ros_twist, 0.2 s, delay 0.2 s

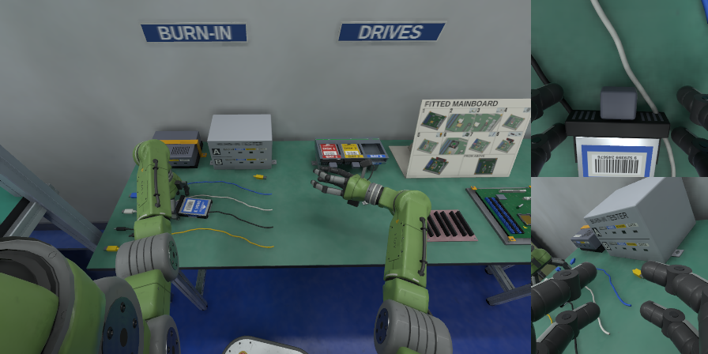R 610 -59 1015, 41 89 -20, 75 -45 -48, 34, tips 19 -25 147, 18 25 147, -18 25 146, -18 -25 147. L 506 421 866, 0 1 -100, 100 9 1, 87, tips 19 52 147, 18 -51 147, -18 -51 147, -18 53 146. Base. Camera 110 16 1572, 63 13 -76, 20 -98 0

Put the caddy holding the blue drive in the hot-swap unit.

right_twist: {linear: {x: 0.000, y: -0.002, z: 0.000}, angular: {x: 0.00, y: 0.00, z: 0.00}}
right_gripper: {position: 0.034}
right_thumb: {thumb_x: 0.000, thumb_y: 0.000, thumb_z: 0.000}
right_index: {index_x: 0.000, index_y: 0.000, index_z: 0.000}
right_middle: {middle_x: 0.000, middle_y: 0.000, middle_z: 0.000}
right_ring: {ring_x: 0.000, ring_y: 0.000, ring_z: 0.000}
left_twist: {linear: {x: 0.000, y: 0.000, z: 0.000}, angular: {x: 0.00, y: 0.00, z: 0.00}}
left_gripper: {position: 0.080}
left_thumb: {thumb_x: 0.000, thumb_y: -0.030, thumb_z: 0.000}
left_index: {index_x: 0.000, index_y: 0.034, index_z: 0.000}
left_middle: {middle_x: 0.000, middle_y: 0.025, middle_z: -0.005}
left_ring: {ring_x: 0.000, ring_y: -0.038, ring_z: 0.000}
cmd_vel: {linear: {x: 0.000, y: 0.000}, angular: {z: 0.00}}
